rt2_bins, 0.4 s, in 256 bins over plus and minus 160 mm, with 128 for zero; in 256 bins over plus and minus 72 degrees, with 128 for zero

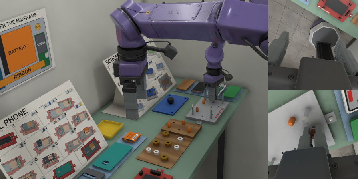R 340 -465 40, 0 0 -100, -55 -83 0, 11. L 518 277 394, 0 0 -100, 0 -100 0, 94. Base. Camera 328 1031 803, 22 -88 -43, -97 -21 -7

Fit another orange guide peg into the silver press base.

0 128 127 121 128 128 128 255 128 128 128 128 128 128 0 128 128 128
